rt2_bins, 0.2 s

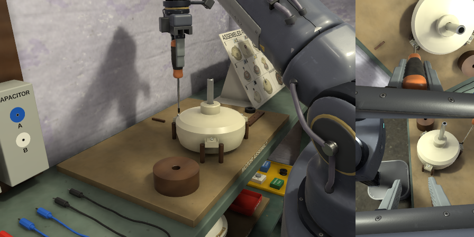R 330 -342 277, 1 70 -71, 100 0 1, 46. L 535 -124 237, 0 0 -100, -75 66 0, 29. Base. Camera 60 577 405, 53 -77 -37, -83 -56 -3

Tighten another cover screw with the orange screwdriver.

0 128 128 128 128 128 128 147 129 128 129 128 128 212 254 128 128 128
